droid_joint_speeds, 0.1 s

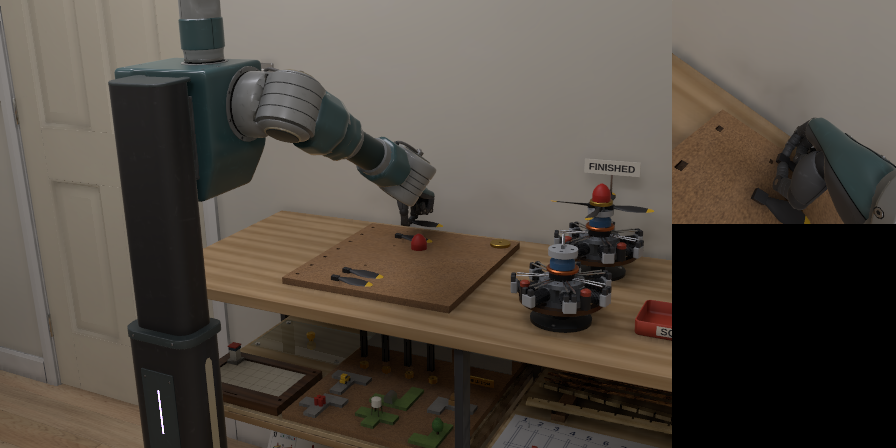R joints 56 14 -63 52 29 -48 43, 738 -54 36, 6 4 -100, 100 2 6, 1, tips 18 34 106, 18 57 108, 6 43 69, -10 40 61, -21 40 55. Torso joints 777. Base. Camera -1105 -951 695, 82 49 -30, 50 -86 -5

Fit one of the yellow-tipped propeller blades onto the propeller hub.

[-0.14, 0.85, 0.11, 1.09, 0.52, -0.15, -0.56, 1.00, 0.000, 0.000, 0.000, 0.000, 0.000, 0.000, 0.000, 0.000, -0.010, 0.000, 0.000, 0.000, 0.000, 0.006, -0.014, 0.000, 0.000, 0.000, 0.00]
